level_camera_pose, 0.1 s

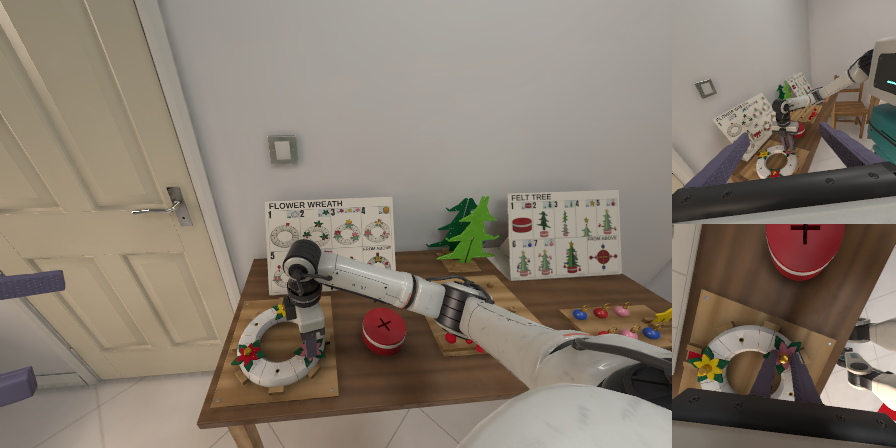R -63 535 345, -1 100 0, 29 0 -96, 25. L -294 199 150, 76 28 58, 60 3 -80, 128. Base. Head -36 30. Camera 1364, 0 50 87, 100 0 0
R484634336499600500529500404025 L426550288576528558560503420128 B500500500 E500500

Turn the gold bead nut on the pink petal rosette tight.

R484634336499600500548500412032
